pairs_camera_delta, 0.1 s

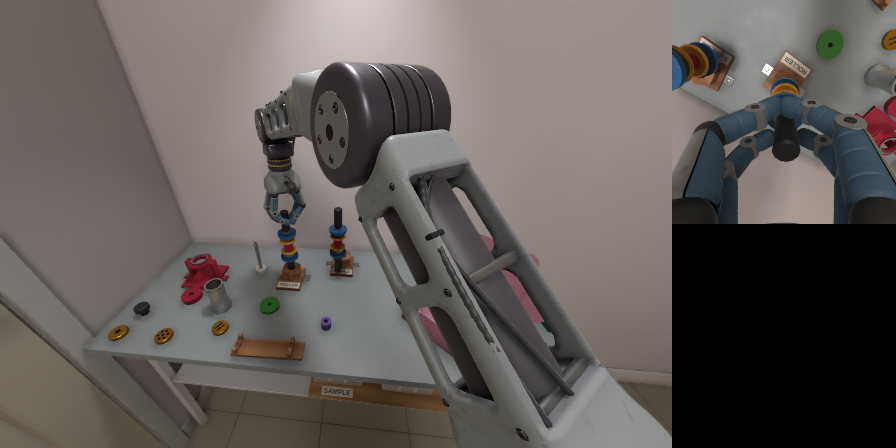R -142 -15 662, 0 86 51, -86 26 -43, 0, tips 18 -8 143, 18 3 141, -18 19 146, -18 -16 146. Base. Camera 1360, 0 -85 -52

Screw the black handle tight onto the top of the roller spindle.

position x=-10 y=+0 z=-1 rotation rx=+0.5 ry=+26.7 rz=+15.8 grip=+9 thumb thumb_x=+0 thumb_y=-9 thumb_z=+3 index index_x=+0 index_y=+11 index_z=+4 middle middle_x=+0 middle_y=-6 middle_z=-1 ring ring_x=+0 ring_y=+3 ring_z=-1
